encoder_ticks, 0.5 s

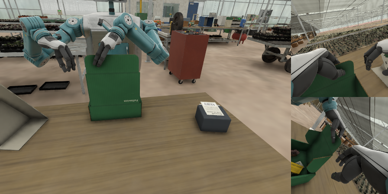R joints 58 39 -23 105 70 -74 -6, 564 -180 1077, 24 25 -94, 66 67 34, 35, tips 14 20 124, 24 72 127, 4 69 126. L joints 73 7 -47 96 31 -81 69, 590 -58 1106, 16 -53 -83, -98 -2 -18, 0, tips 15 -39 124, 21 -51 126, 4 -51 125. Torso joints 288. Base. Camera 1201 30 1287, -86 16 -49, 17 99 3
2707,2492,1786,3248,2848,1201,1979,35,14,20,124,24,72,127,4,69,126,2884,2131,1516,3138,2399,1126,2837,0,15,-39,124,21,-51,126,4,-51,125,288,0,0,2048

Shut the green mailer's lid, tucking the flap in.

2718,2484,1781,3244,2835,1194,2007,46,15,15,124,22,77,126,4,76,126,2789,2195,1436,3295,2157,1247,2878,0,17,-67,111,19,-31,116,4,-44,122,288,0,0,2048
